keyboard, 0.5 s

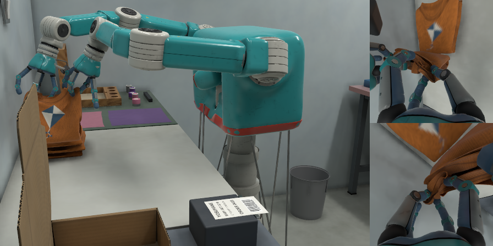R -461 271 1213, -31 91 -26, 23 -19 -95, 1, tips 0 -6 124, 40 0 123, 0 9 122, -40 0 123. L -340 270 1236, -47 88 0, 48 25 84, 1, tips 0 6 126, 48 0 123, 0 -9 122, -94 0 111. Base. Camera 484, 0 28 96, 100 0 0

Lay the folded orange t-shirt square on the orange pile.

R> a7 f13 w22 k1 l1 x1 L> a6 f12 w22 i1 x1
